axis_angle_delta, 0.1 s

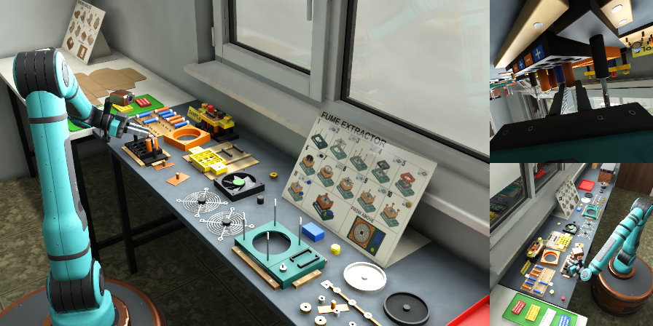R 363 514 75, 89 -31 -33, 33 95 0, 17. Base. Camera 180 -1197 894, 27 83 -49, 95 -32 -2

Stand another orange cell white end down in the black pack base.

position: -0.1 0.0 0.0; gripper: 0.0
base: 0.0 0.0 0.0
